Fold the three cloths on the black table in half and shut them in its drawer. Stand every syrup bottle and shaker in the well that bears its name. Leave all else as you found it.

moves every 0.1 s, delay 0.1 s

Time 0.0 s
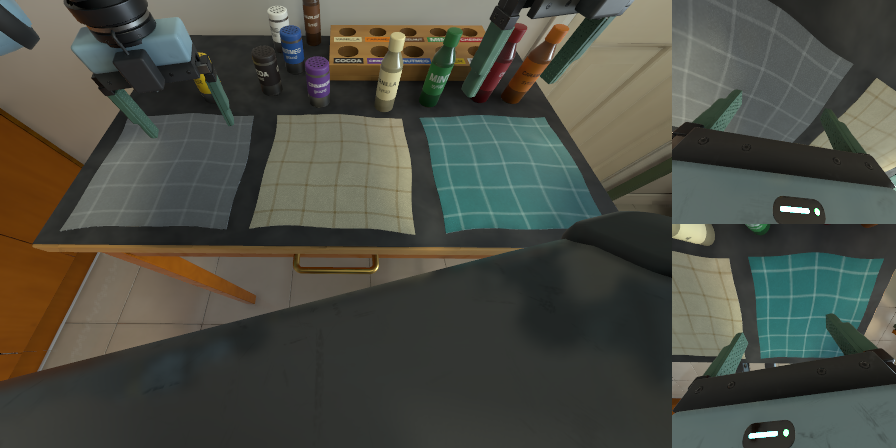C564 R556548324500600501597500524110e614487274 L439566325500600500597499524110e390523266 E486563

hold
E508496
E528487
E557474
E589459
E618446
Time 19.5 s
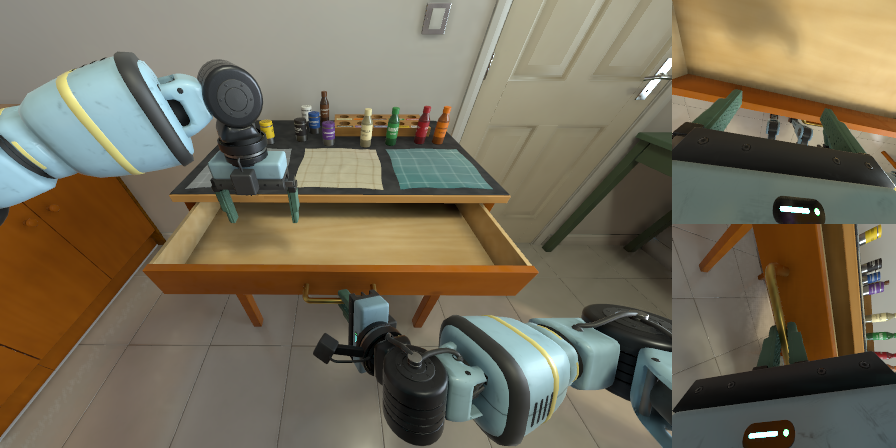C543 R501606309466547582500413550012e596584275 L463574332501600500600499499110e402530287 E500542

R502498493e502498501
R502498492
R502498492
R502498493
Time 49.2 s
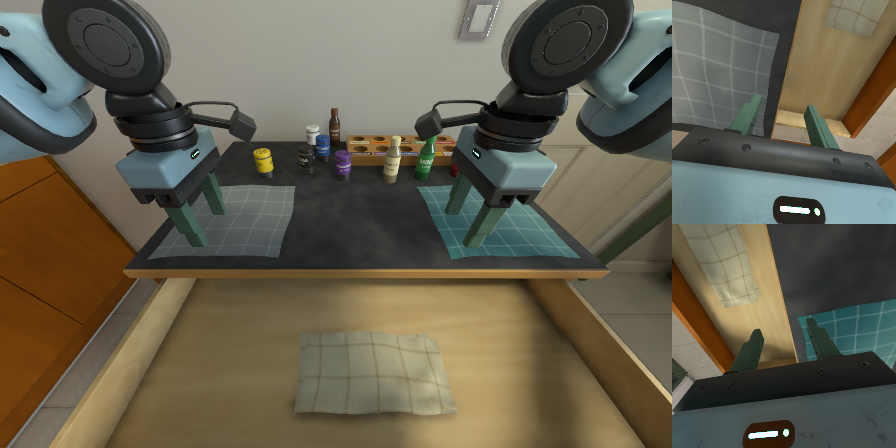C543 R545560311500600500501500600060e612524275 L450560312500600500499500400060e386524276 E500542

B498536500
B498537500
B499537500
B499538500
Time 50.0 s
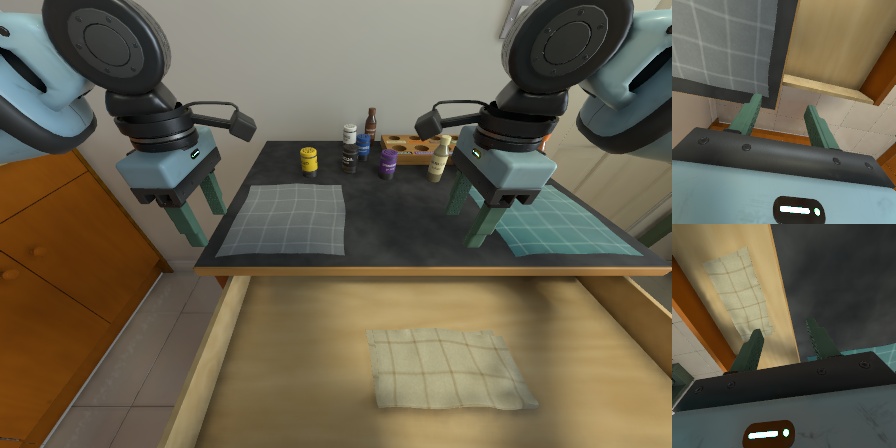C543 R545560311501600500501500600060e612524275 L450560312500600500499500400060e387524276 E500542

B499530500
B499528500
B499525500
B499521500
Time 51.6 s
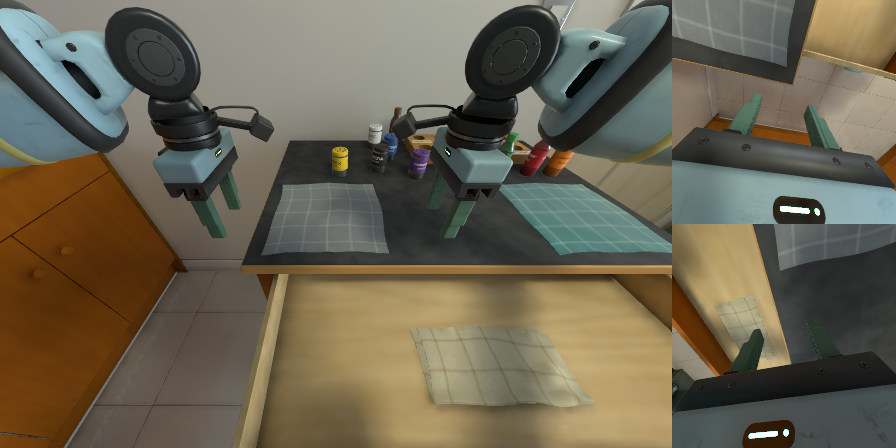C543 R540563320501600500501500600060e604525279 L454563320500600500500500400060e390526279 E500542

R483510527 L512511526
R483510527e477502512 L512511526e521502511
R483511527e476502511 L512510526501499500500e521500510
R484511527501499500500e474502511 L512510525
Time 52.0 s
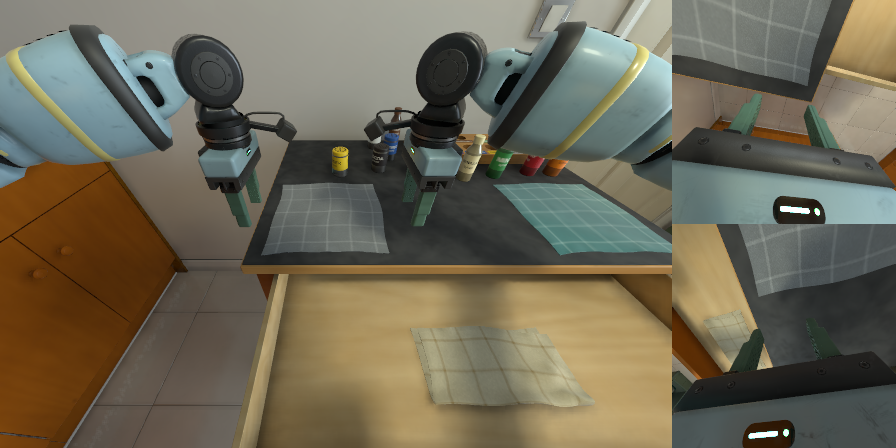C543 R532568332501600500500500600060e594527285 L459568331500600499500499400060e398527285 E500542

R483511526 L511510525
R483511526 L511511526
R484512526500500501500 L511512525500499500500
R486513524 L510513523
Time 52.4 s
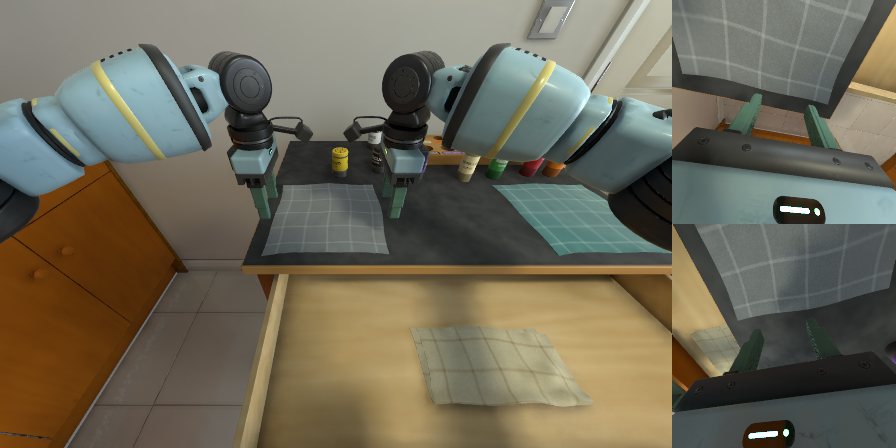C543 R525573343501600500499500600060e582529290 L464573343500600500501500400060e408529289 E500542

R489518520 L508518520
R493522516501499500500 L505523515
R497521510 L502521510
R499516506 L500515506
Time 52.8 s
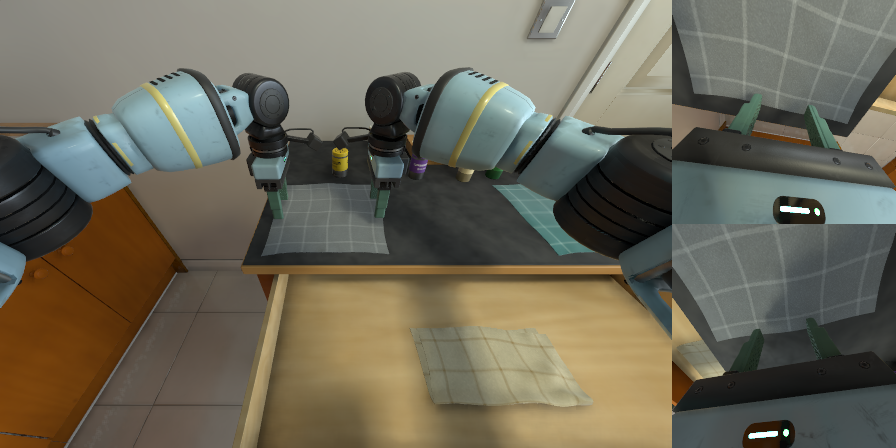C543 R521581351500600500498500600060e572534293 L467581350500600499501499400060e417534292 E500542

R500508502 L500507503
hold
hold
hold
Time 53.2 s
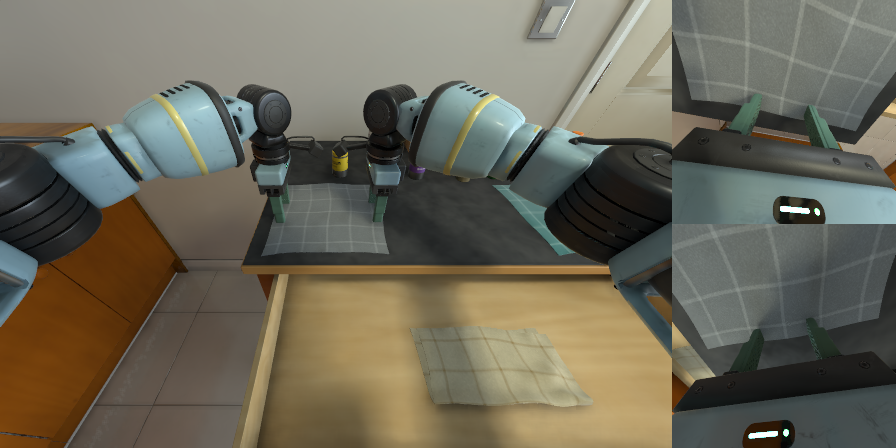C543 R521584352500600500498500600060e571536293 L467584352500600500501500400060e418536293 E500542

R500502501 L500502500
R500505500 L500506500
R500507500 L500508500
R500506500 L500506500
R500505500 L500505500
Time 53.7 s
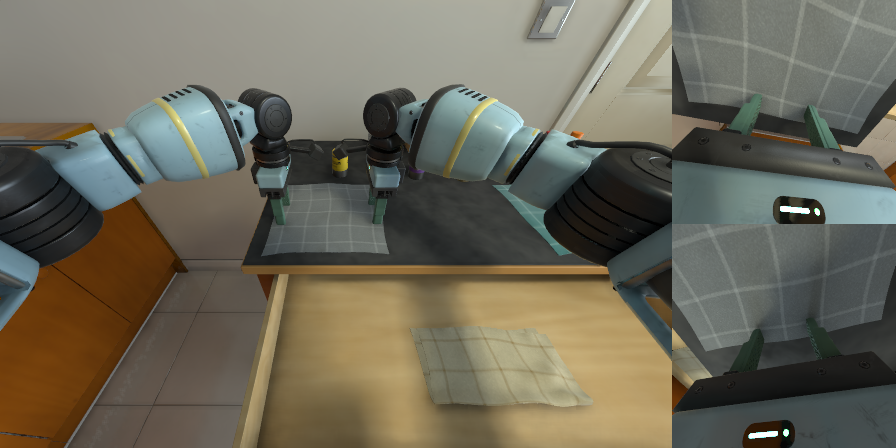C543 R521586352500600500498500600060e571537293 L468586352500600500501500400060e418537293 E500542

hold
hold
L500504500
hold
R500504500
hold
hold
R500504500499500500492 L500504500500500500492
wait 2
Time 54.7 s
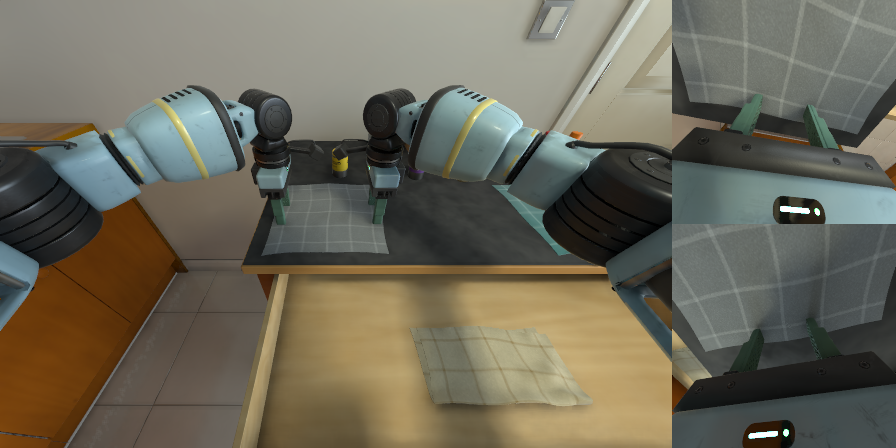C543 R521586352500600500498500600054e571537294 L468586352500600501501501400053e418537293 E500542

hold
R500504500500500500494 L500504501499500500494
hold
hold
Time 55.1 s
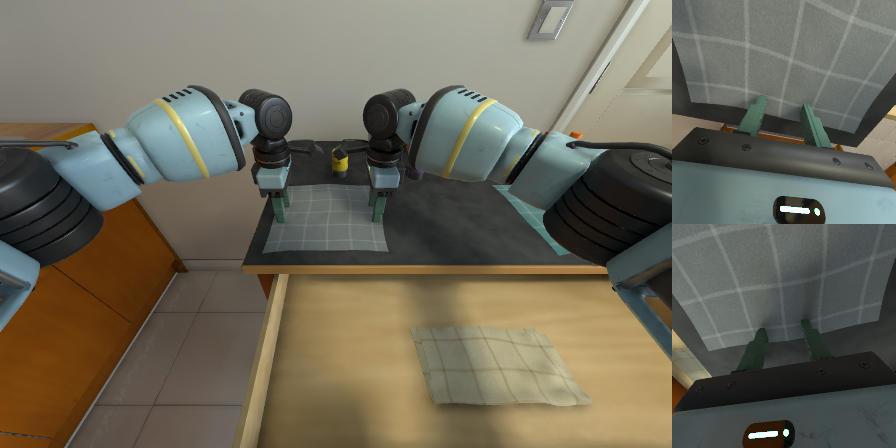C543 R521586352500600501498499600047e571537294 L468586352500600500501500400047e418537293 E500542

hold
R500504501499500500493 L500504500500500500494
hold
hold
hold
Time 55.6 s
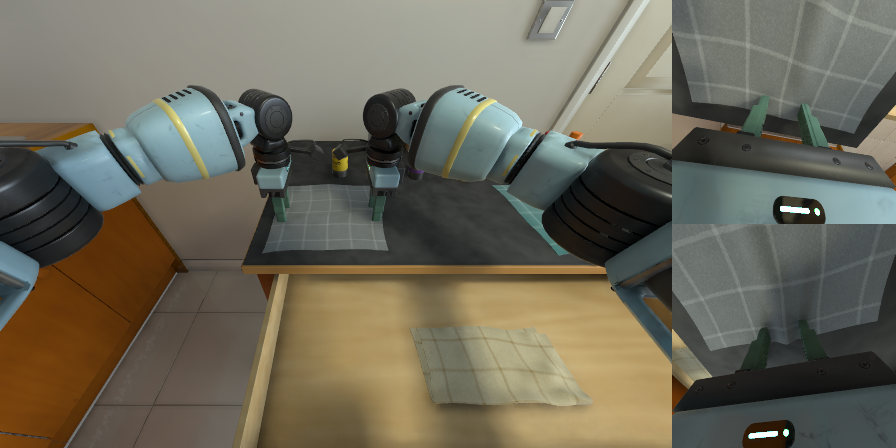C543 R521586352500600500498500600041e571537294 L468586352500600501501501400041e418537293 E500542

R500504500500500500494 L500504500499500500493
hold
hold
hold
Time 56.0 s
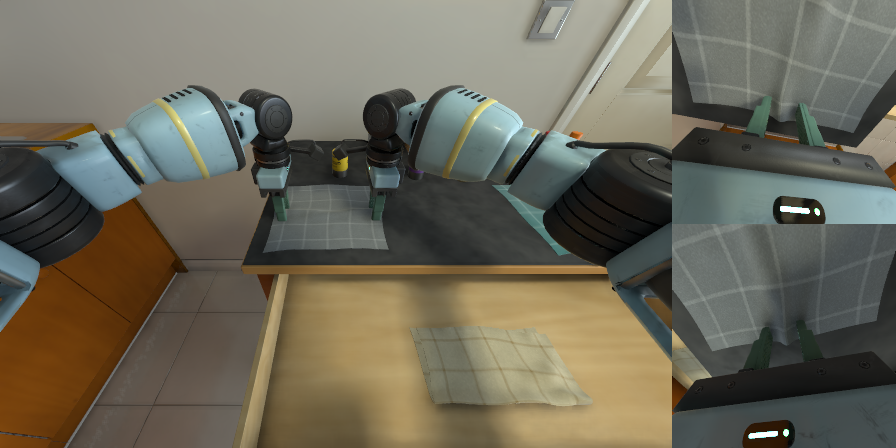C543 R521586352500600501498499600035e571537293 L468586352500600500501500400035e418537293 E500542

R500504500499500500494 L499504500500500500494
hold
hold
R500505500
R500505500500500500493 L500505501499500500493
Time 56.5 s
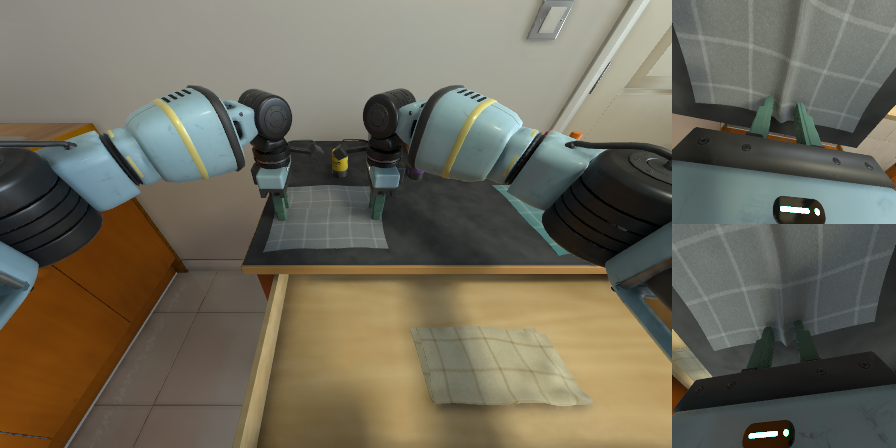C543 R521586352500600500498500600030e571537294 L468586352500600501501501400029e417537293 E500542

R500504500
L500504500
hold
R500504501499500500494 L500504500500500500494
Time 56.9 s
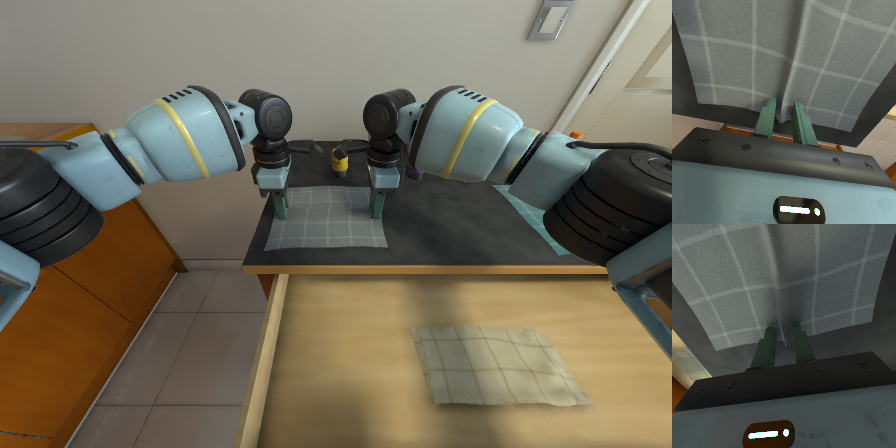C543 R521586352500600500498500600023e571537294 L468586352500600500501500400023e418537293 E500542

hold
hold
hold
R500505500500500500493 L499505501499500500493
hold
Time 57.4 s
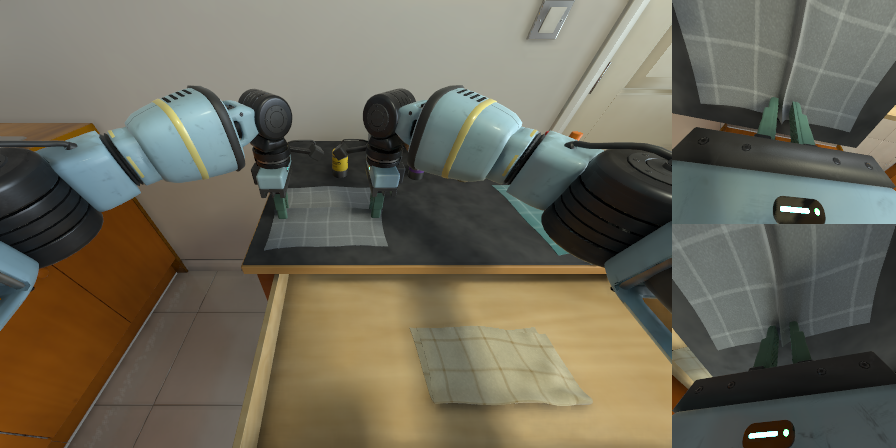C543 R521586352500600500498500600017e570537294 L468586352500600501502501400017e417537293 E500542

R500504500
L500504500
R500504501499500500497 L500504500500500500497
L499504500500500500497
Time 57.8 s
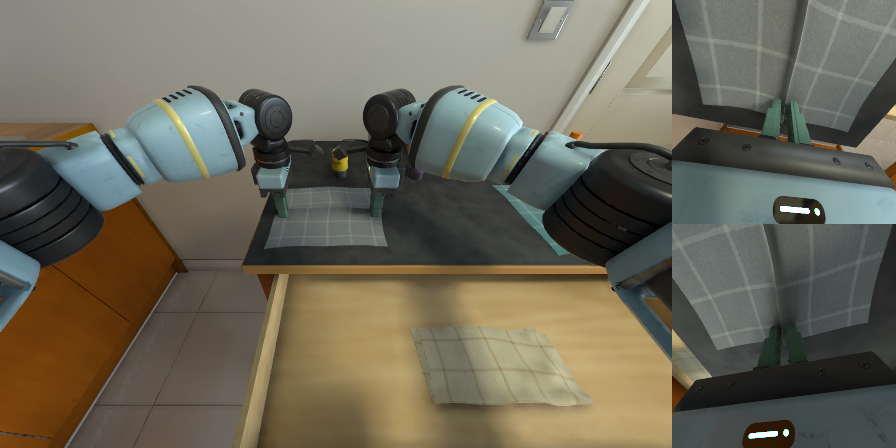C543 R521586352500600500498500600006e571537294 L468586352500600500502500400006e418537293 E500542

hold
hold
R500504500500501500495 L500505501499500500495
hold
L500504500
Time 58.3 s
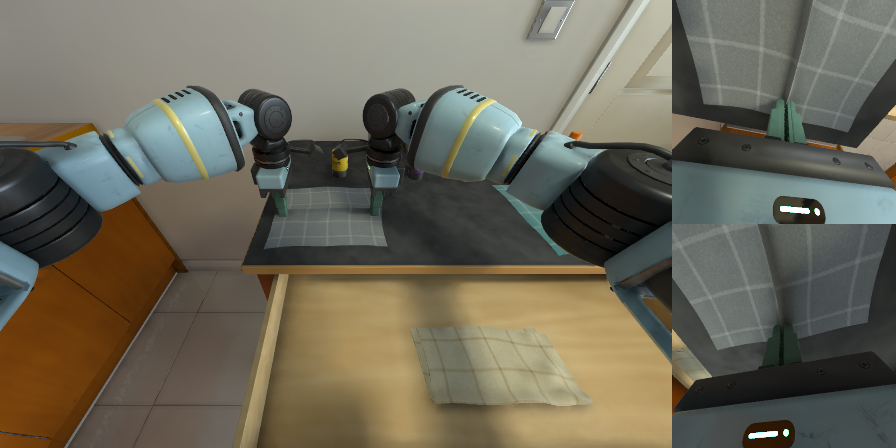C543 R521586352500600500499500600002e571537294 L468586352500600500502500400002e418537293 E500542

R500505500
hold
R500504500
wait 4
R500501500 L500501500
R500496500 L500497500
R500489500 L500489500
R500482500 L500482500
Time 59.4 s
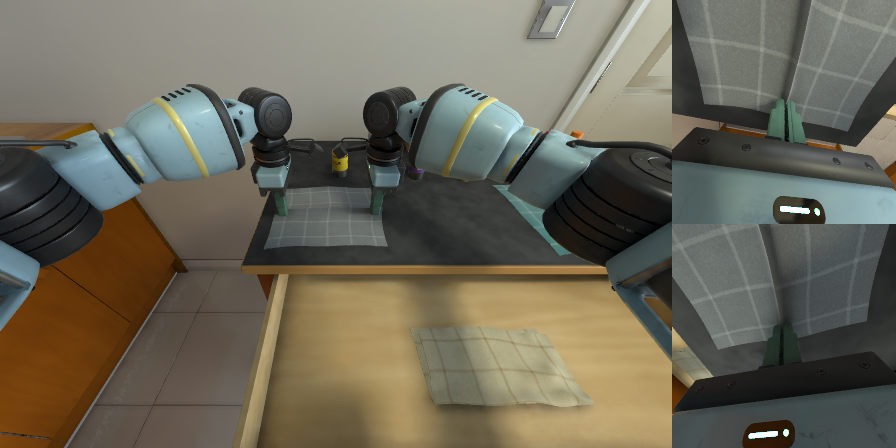C543 R521585352500600500499500600002e571537293 L468585351500600500502500400002e418537293 E500542

R500480500 L500480500
R500481500 L500481500
R500481500 L500481500
R500480500 L500480500
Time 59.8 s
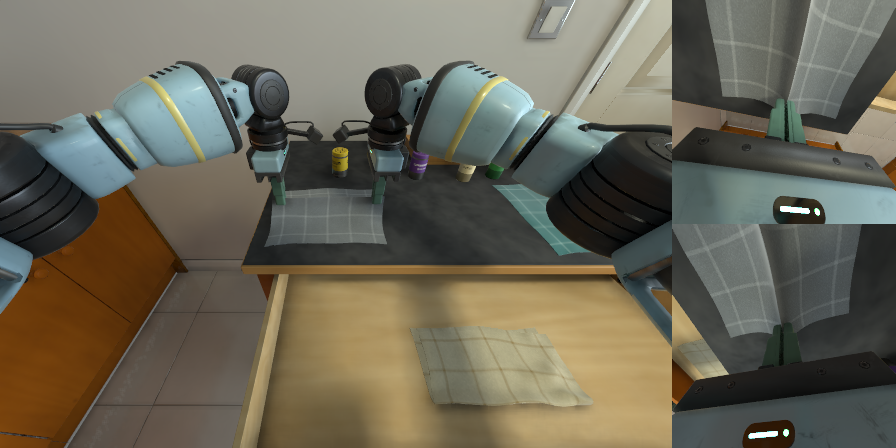C543 R521576352500600500499500600002e569533293 L468576351500600500502500400002e419533293 E500542

R500480500 L500480500
R500481500 L500481501
R500481500500499499500 L500481501
R500481500 L501481500
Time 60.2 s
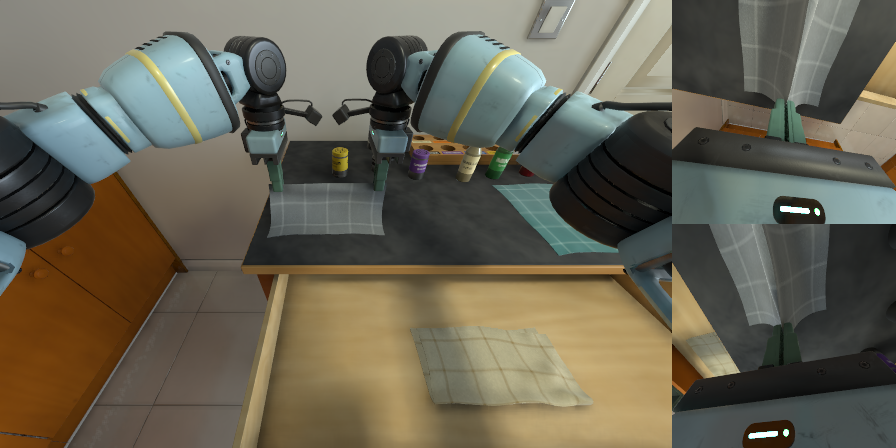C543 R521568352500600500499500600002e568529292 L467568352500600500501500400002e421529292 E500542

R500481500500500500500 L500481500
R500481500 L500481500
R500482500 L500481499
R500482499 L501482498e504488497
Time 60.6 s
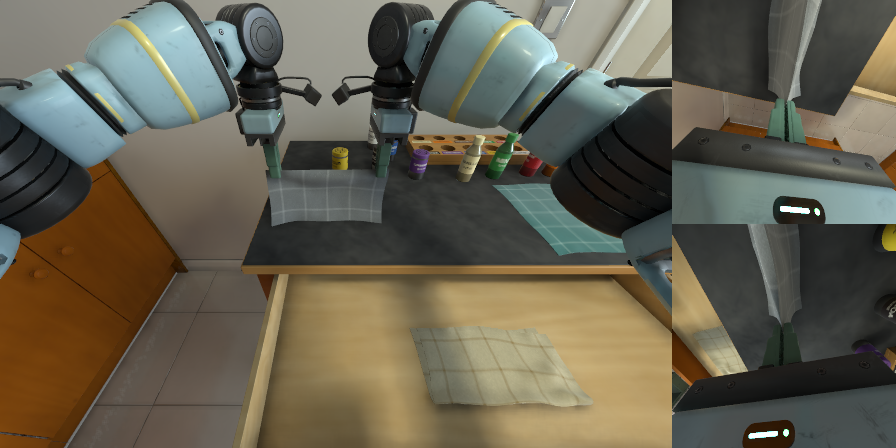C543 R521559352500600500498500600002e565525292 L468559351500600500501500400002e423525292 E500542

R500485496e498489497 L501485496e502489498
R501488493 L501488494e498493497
R502491489 L502492490e494495498
R503495486 L503495486
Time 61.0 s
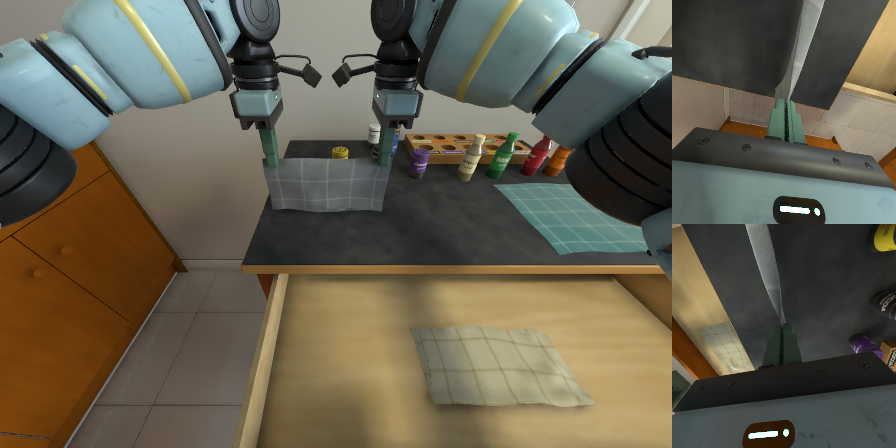C543 R521553350500600500498500600002e564521290 L468553349500600500501500400002e424521291 E500542

R503498483499500500500 L503498483
R503500482 L503499482
R503500481 L503500482e487496496
R504500481e520496495 L503501482e488491494
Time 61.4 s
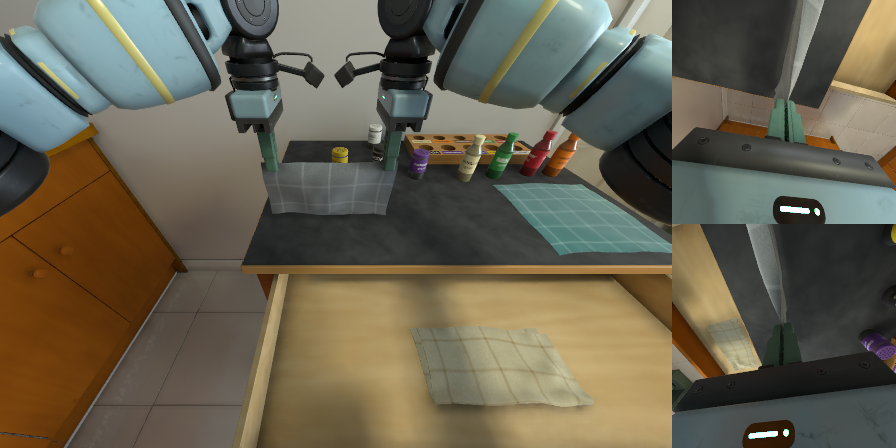C543 R523552343500600500498500600002e572520290 L469552342500600500501500400002e418520290 E500542

R504500481e519491493 L503501481e488492494
R503500481500501500500e516492494 L503500481500501500500
R503500481 L503500482
R503501480 L504501482
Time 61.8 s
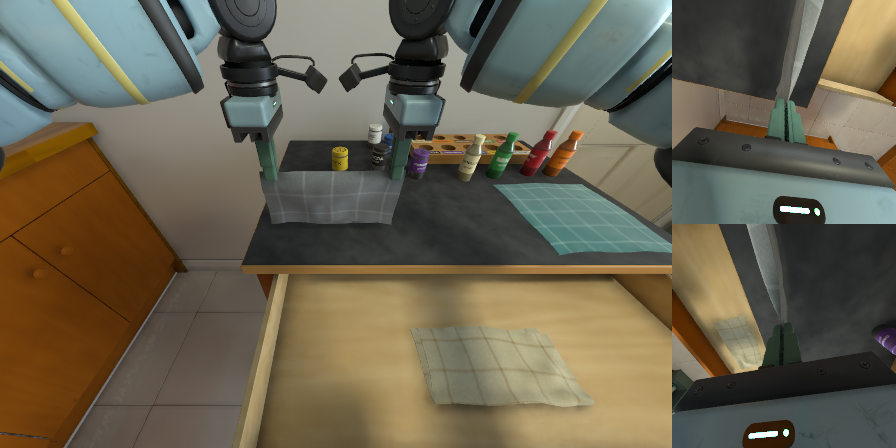C543 R524552334500600500499500600002e580518287 L471552334500600500501500400002e413517287 E500542

R504501481 L503501481
R504500481 L503500481
R503500481 L503500481
R503500481 L503500482
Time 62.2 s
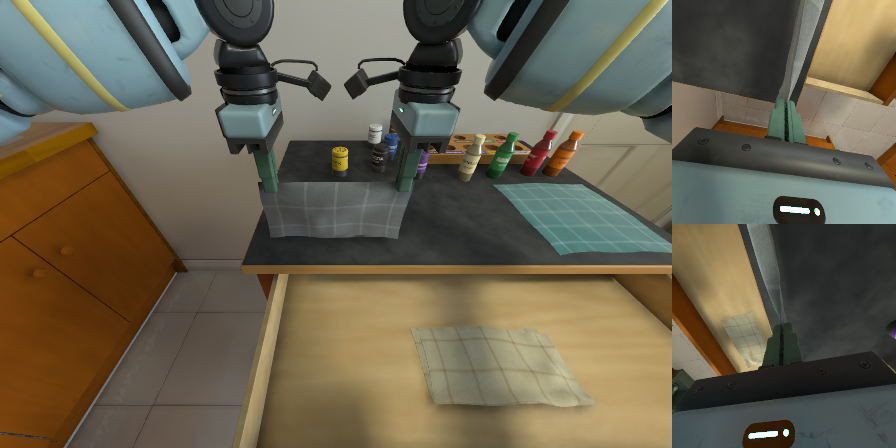C543 R525552326500600500499500600002e587518285 L472552326500600500501500400002e409517286 E500542

R503500481 L504500482
R503500481 L504500481499501500500
R504500480499501500500e511497494 L503500481
R504500481e511496494 L503500482e495496496
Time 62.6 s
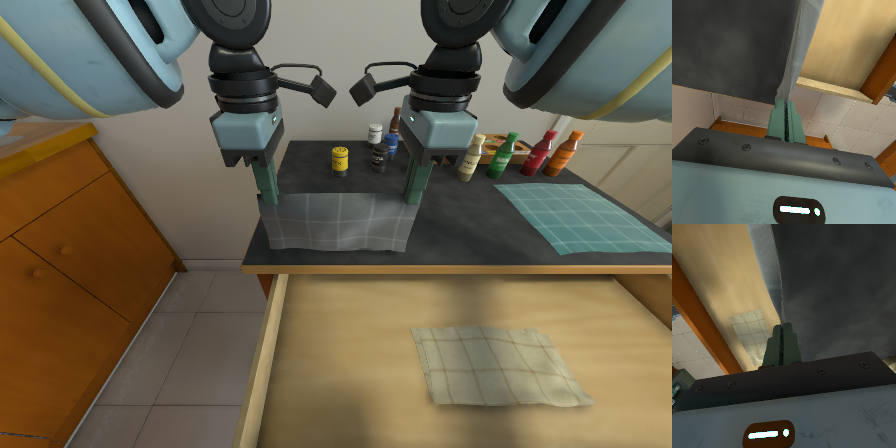C543 R527552318500600500499500600002e592518283 L474552317500600500500500400002e407517285 E500542

R503500481 L504500482
R503500482 L504500482
R503501485 L502501486
R502500490 L501501490
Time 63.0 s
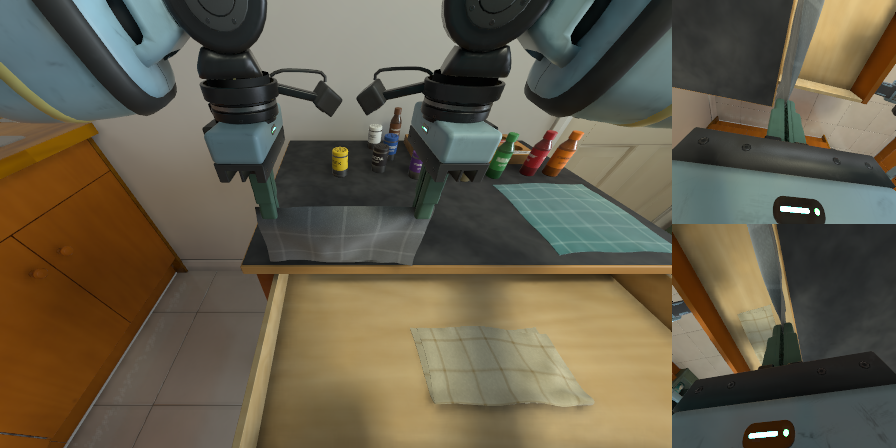C543 R528552310500600500500500600002e596517281 L475553310500600500500500400002e405516284 E500542

R500500495 L501500495
hold
L500500500
hold
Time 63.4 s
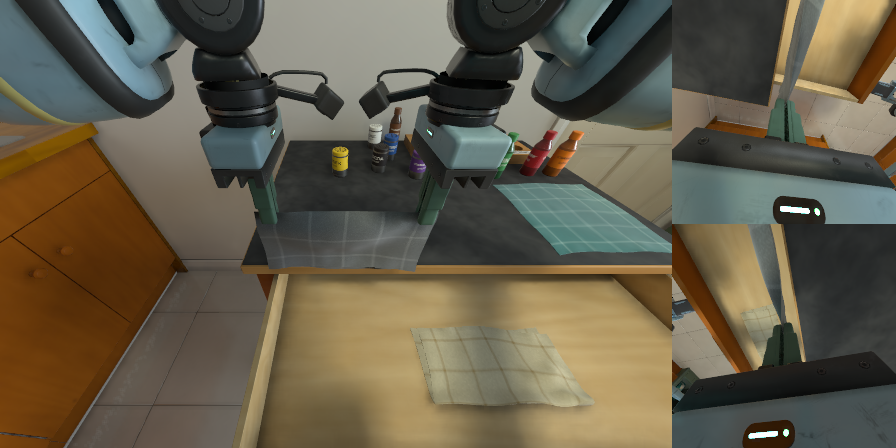C543 R528552308500600499500501600002e598517280 L475553308500600499500499400002e405516284 E500542

hold
hold
hold
hold
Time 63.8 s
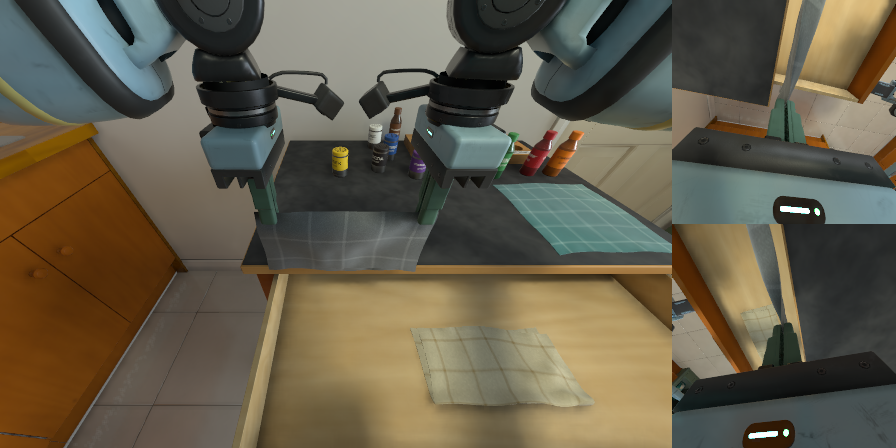C543 R528552308500600499500501600002e598517280 L475553308500600499500499400002e404516284 E500542

hold
hold
hold
hold
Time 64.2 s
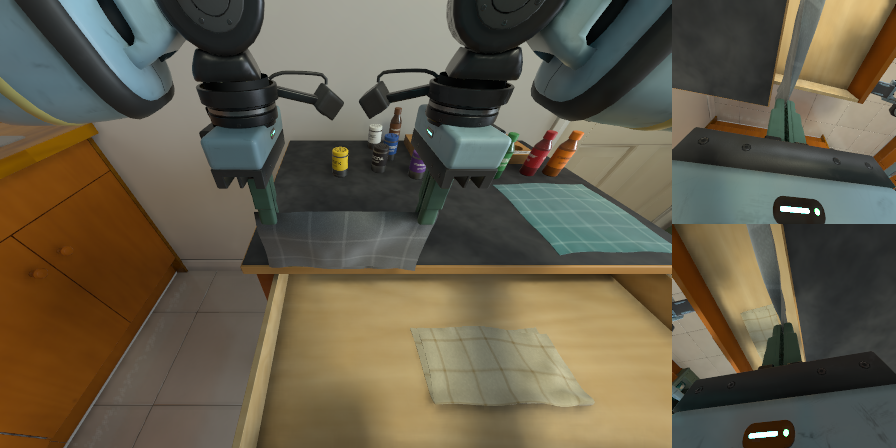C543 R528552308500600499500501600002e597517280 L475553308500600499500499400002e404516284 E500542

hold
hold
hold
hold
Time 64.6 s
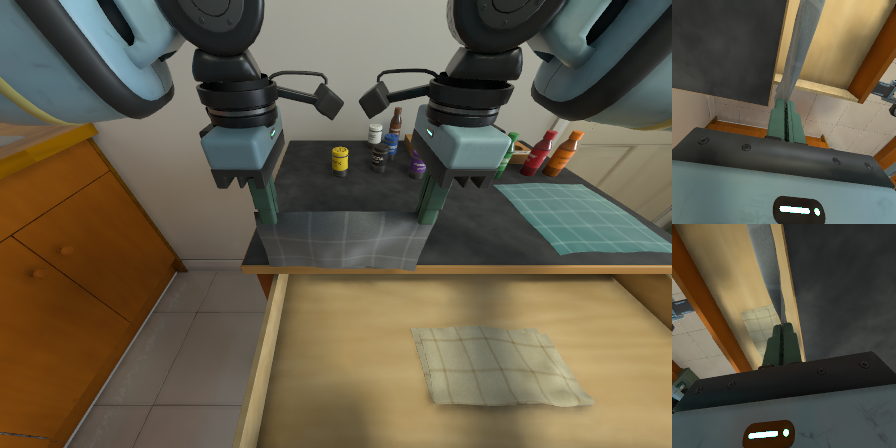C543 R528552308500600499500501600002e597517280 L475553308500600499500499400002e404516284 E500542

hold
hold
hold
hold
hold
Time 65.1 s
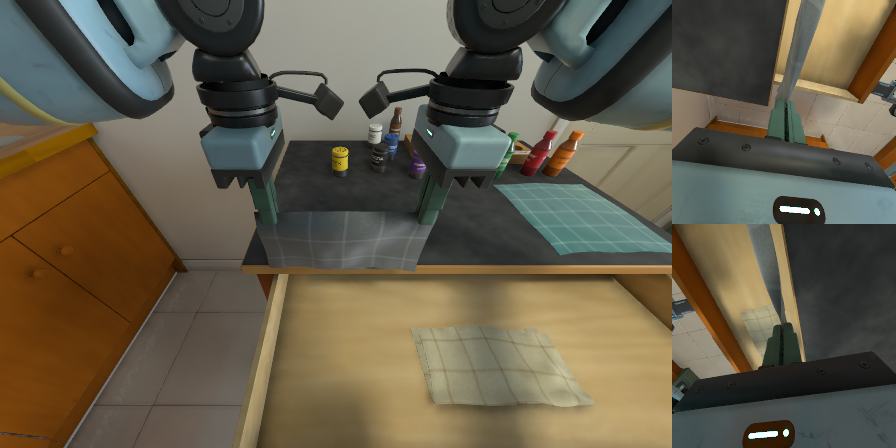C543 R528552308500600499500501600002e597517280 L475553308500600499500499400002e404516284 E500542

hold
R500504500 L500504500
R500510500 L500510500
R501517500 L501517500
R501521499 L501521500
R501523499 L501523499501500500500
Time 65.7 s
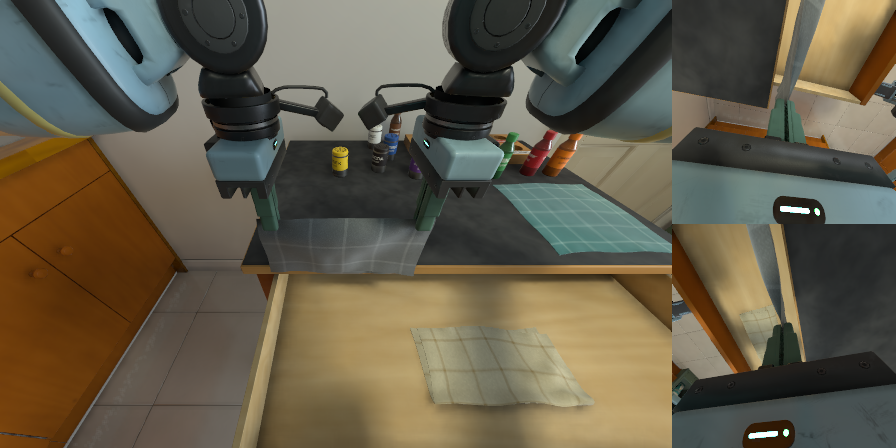C543 R528556308500600499500501600002e598519281 L475557308500600499500499400002e404518284 E500542

R500524499501500500500e504508500 L501524499e496507501
R500524499 L501524500
R501523499 L501523499
R501524500 L501524499
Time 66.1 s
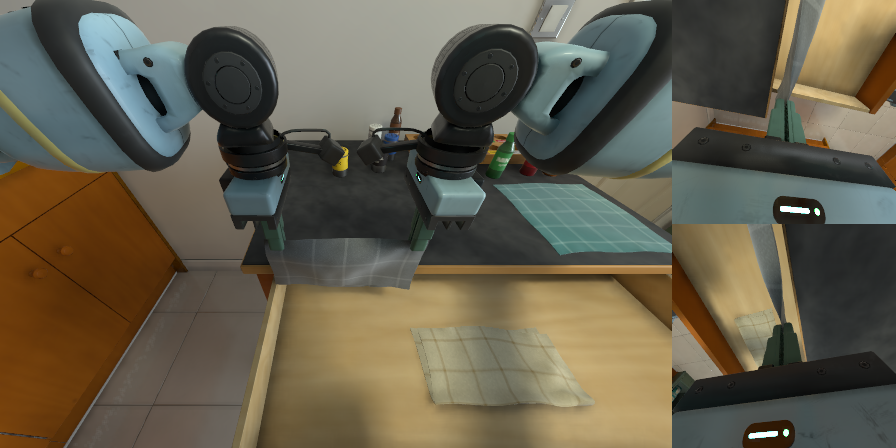C543 R529567307500600500500500600002e600524281 L476567308500600500500500400002e403522285 E500542

R501524499 L501523499
R500523498 L501523498
R500522496 L501522496
R500520493 L500521493
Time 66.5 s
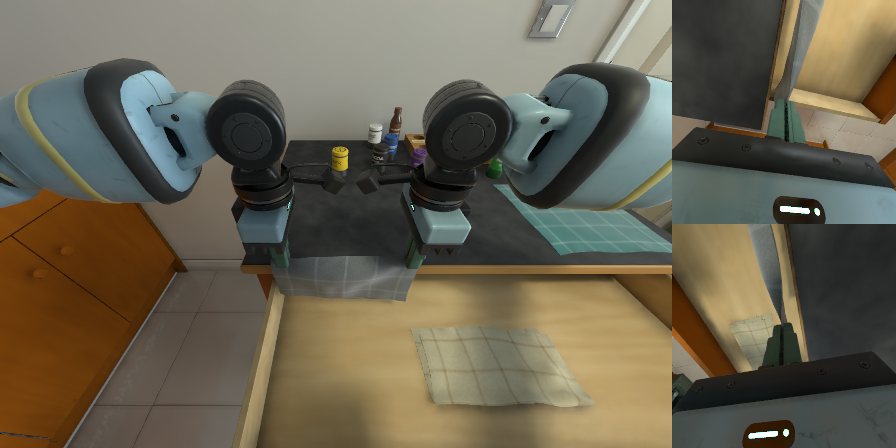C543 R529577307500600500500500600002e601529282 L476577307500600500500500400002e402527287 E500542

R501519490e504505499 L500519490
R500518486 L501517486
R500517484 L501516484
R500516482 L500516482e495505499
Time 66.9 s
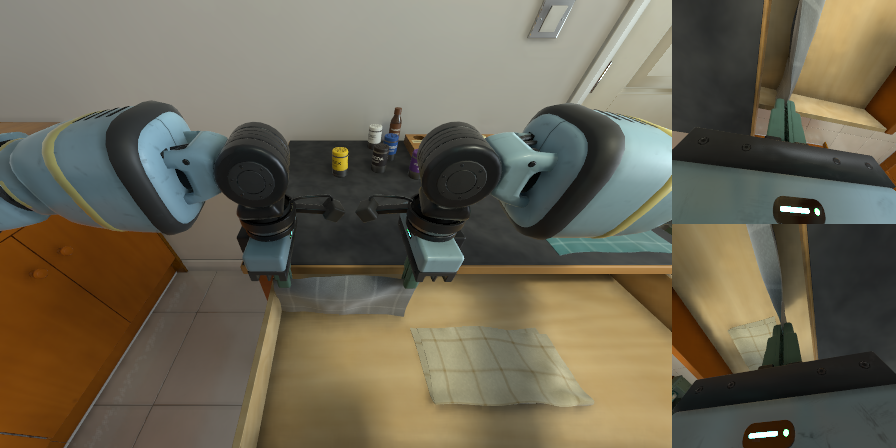C543 R529586303500600500500500600002e603532281 L476586303500600500500500400002e401532287 E500542

R500515482 L500516482e495504499
R500514482 L500515482e498505500
R500514481 L500515482e497506500
R500515481 L500514482
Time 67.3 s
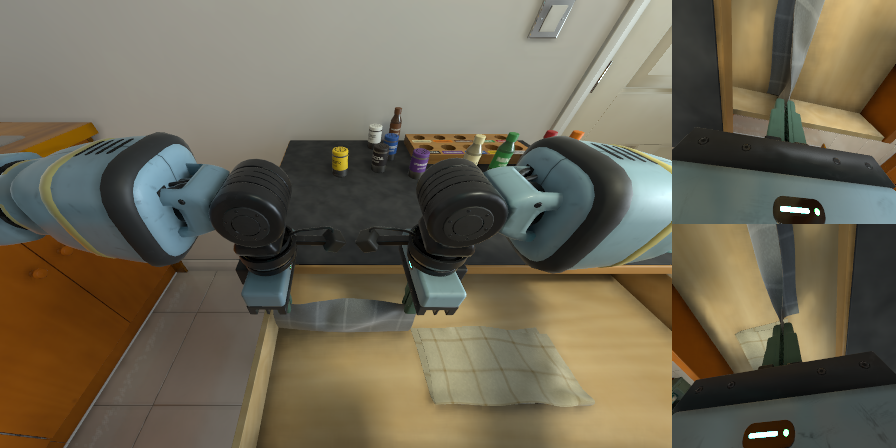C543 R529592295500600500500500600002e605535281 L477592295500600500500500400002e400533287 E500542

R500515482 L500514481
R500516481 L500515481
R500514481 L500514482
R500514482 L500515481
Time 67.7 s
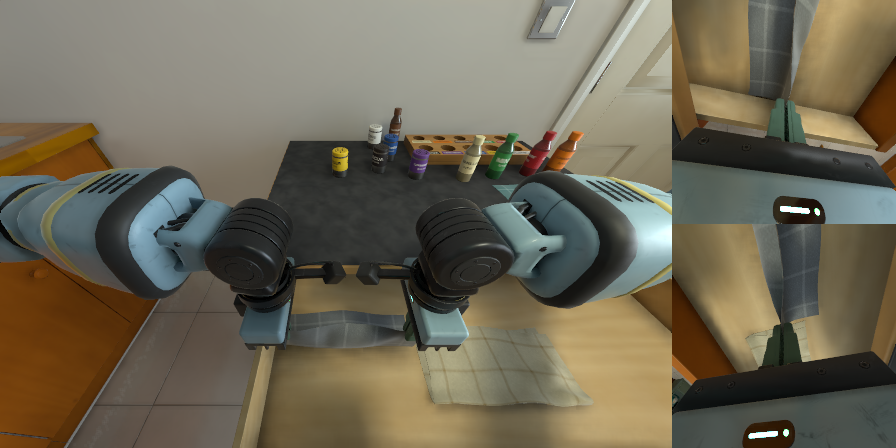C543 R529599287500600500500500600002e605539281 L476599287500600500500500400002e400537287 E500542

R500514482 L500515481
R500514481 L500515481
R500515481 L500514482
R500515481 L500514482e504506502
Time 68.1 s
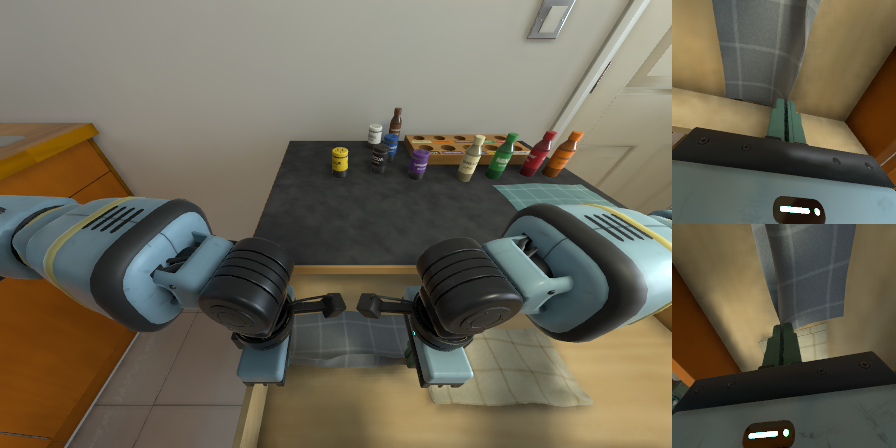C543 R529605279500600500500500600002e605543281 L476606279500600500500500400002e401541288 E500542

R500514482e497506502 L500514482500501499500
R500511486 L501511485
R500507490 L500508490500500500500
R500504495 L500504495
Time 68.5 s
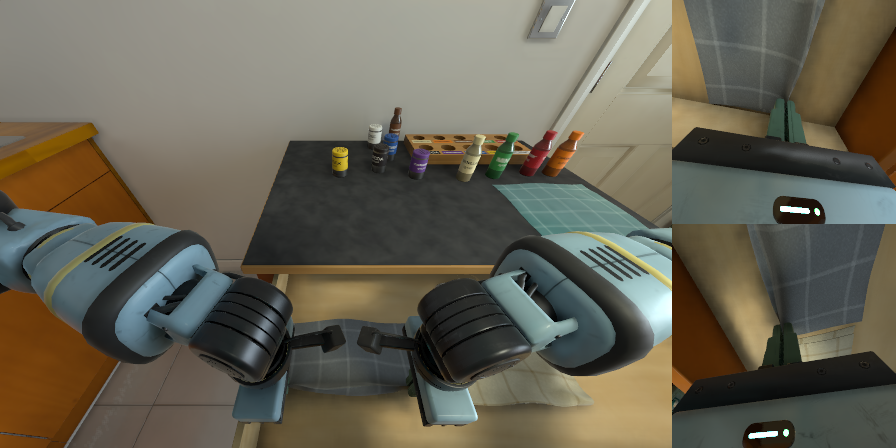C543 R529611272500600501500499600002e604546282 L476611272500600500499500400002e402544288 E500542

hold
hold
hold
R500501499500501500510 L500501500500500500510
R500501499500501500513 L500501499500500500513
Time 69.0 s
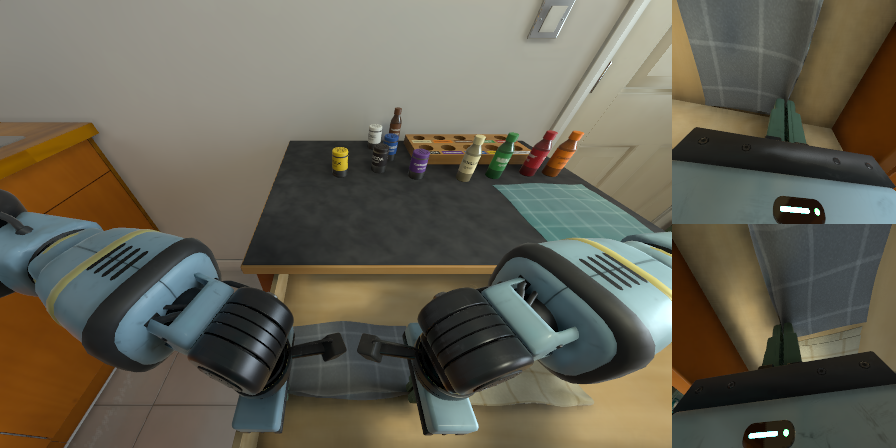C543 R529612270500600500500500600002e604547282 L476612270500600500499500400002e402545289 E500542

R500500498 L500500498
R500499497500500500509 L500499498500500500509
R500499497 L501499497
R500500498499500500504 L501499497500500500504
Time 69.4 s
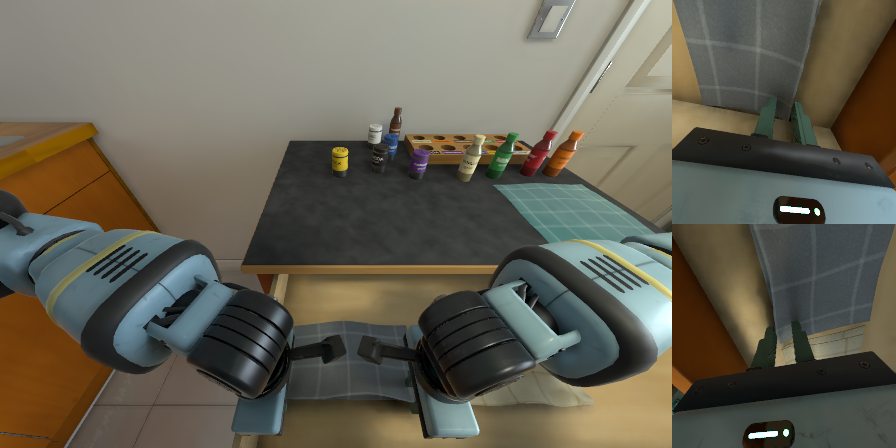C543 R529612269500600501501499600024e604547282 L476612270500600500499500400024e403545289 E500542

R500500498 L500500498
hold
hold
hold
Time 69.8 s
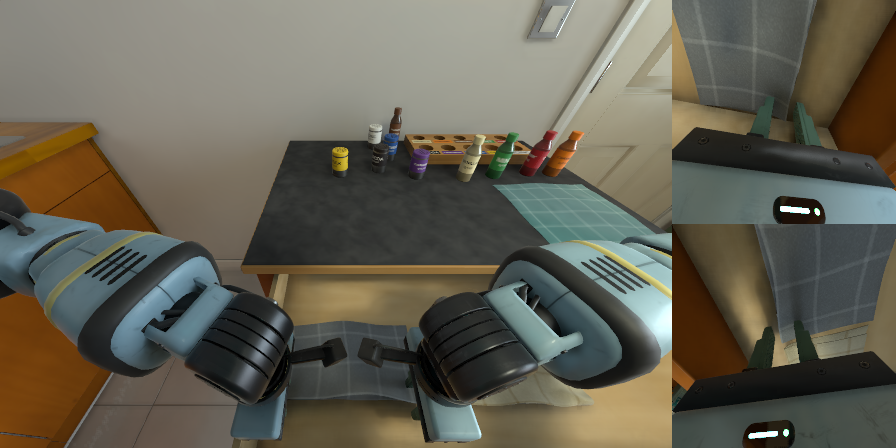C543 R529612269500600500501500600028e604547282 L477612269500600500499500400028e403545289 E500542

R500494500 L500494500
R500487501 L500486500
R501478502 L500478502
R501471503501500500506 L500472503499499500506
